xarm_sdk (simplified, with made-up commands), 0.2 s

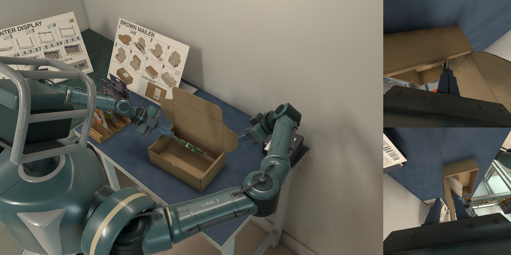R 602 -185 229, 1 63 -78, -100 0 -1, 29. L 543 112 99, 38 -70 -60, 85 2 52, 0. Base. Camera -162 -605 1158, 53 45 -72, 62 -79 -4
right.set_servo_cartesian([601.6, -185.0, 229.5, -179.2, 38.9, -89.3])
right.set_gripper_position(226)
left.set_servo_cartesian([543.5, 112.5, 99.1, 139.1, 37.5, 63.4])
left.set_gripper_position(2)
base.move(0.0, 0.0, 0.0)

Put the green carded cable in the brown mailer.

right.set_servo_cartesian([601.6, -184.9, 229.4, -179.2, 38.9, -89.3])
left.set_servo_cartesian([544.8, 112.7, 85.0, 137.3, 36.8, 62.7])
base.move(-0.1, 0.0, 0.0)
